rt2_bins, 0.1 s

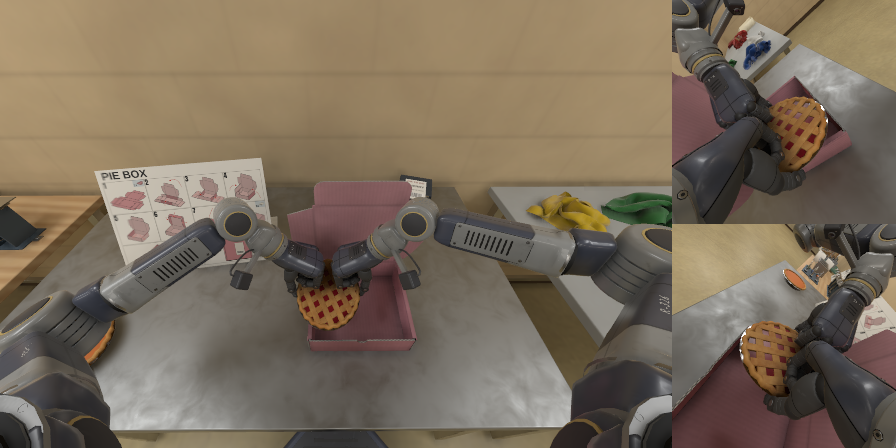R 408 -29 110, 0 0 -100, -1 100 0, 0, tips 25 22 125, 20 33 77, 6 34 78, -9 30 85, -21 40 96. L 407 65 110, -1 1 -100, -1 100 1, 0, tips 27 -21 125, 20 -33 76, 6 -34 78, -9 -31 85, -21 -40 95. Base. Head 0 45. Camera 116 0 613, 71 0 -71, 0 -100 0

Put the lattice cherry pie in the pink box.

0 132 114 127 128 128 128 255 128 128 128 128 128 128 128 128 128 128 128 128 128 128 128 132 113 127 128 128 128 255 126 128 129 128 128 128 128 128 128 128 128 128 128 128 128 128 128 128 128 128
